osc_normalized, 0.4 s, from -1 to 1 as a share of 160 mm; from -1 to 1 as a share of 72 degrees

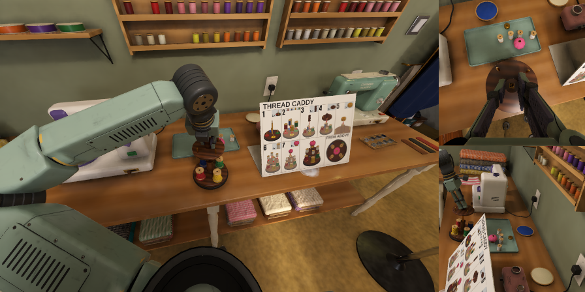R 626 -78 194, 41 -13 -90, -29 -96 1, 22. Base. Camera 236 -20 537, 71 -18 -68, -25 -97 0

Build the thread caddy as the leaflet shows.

[-0.001, -0.001, -0.178, 0.000, 0.000, 0.000, 1.00, 0.000, 0.000, 0.000]
